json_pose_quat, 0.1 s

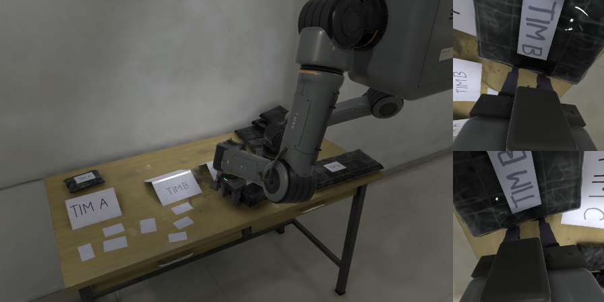R 405 128 33, 19 14 -97, 97 10 20, 41. L 381 276 36, 22 -8 -97, -96 -19 -20, 40. Base. Camera -517 822 797, 75 -45 -48, -51 -86 -1
{"right": {"position": [0.405, 0.128, 0.033], "rotation": [0.024, 0.659, 0.743, 0.115], "gripper": 0.041}, "left": {"position": [0.381, 0.276, 0.036], "rotation": [0.040, -0.764, 0.634, -0.111], "gripper": 0.040}, "base": [0.000, 0.000, 0.000]}

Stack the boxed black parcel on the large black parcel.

{"right": {"position": [0.403, 0.139, 0.062], "rotation": [0.014, 0.653, 0.747, 0.124]}, "left": {"position": [0.383, 0.266, 0.062], "rotation": [0.033, -0.759, 0.639, -0.122]}}
